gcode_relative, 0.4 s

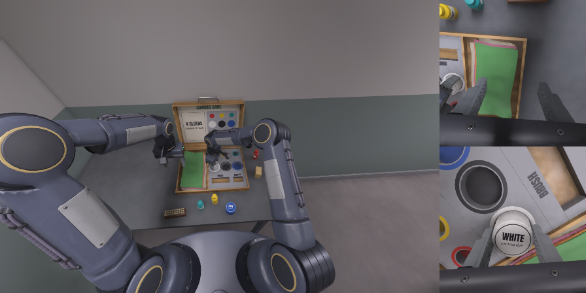R 545 3 53, 0 0 -100, -87 49 0, 51. L 436 180 233, 1 0 -100, 0 100 0, 69. Base. Head -3 49. Camera 52 -3 781, 66 -3 -75, -5 -100 0

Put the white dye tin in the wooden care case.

T1 G91 G1 X0.0 Y0.0 Z-9.9 A0.0 B0.0 C0.0 S44.7
